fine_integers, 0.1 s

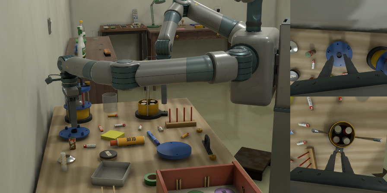R 461 -7 77, -1 0 -100, 30 -95 -1, 21. L 740 369 65, 0 -1 -100, 66 -75 0, 42. Base. Camera -194 1785 688, 37 -88 -30, -92 -38 -3
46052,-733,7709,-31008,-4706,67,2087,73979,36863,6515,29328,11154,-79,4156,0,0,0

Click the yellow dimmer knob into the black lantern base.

46044,-741,7708,-31008,-4702,69,0,74003,36874,6214,29317,11157,-68,4156,-1,1,-2
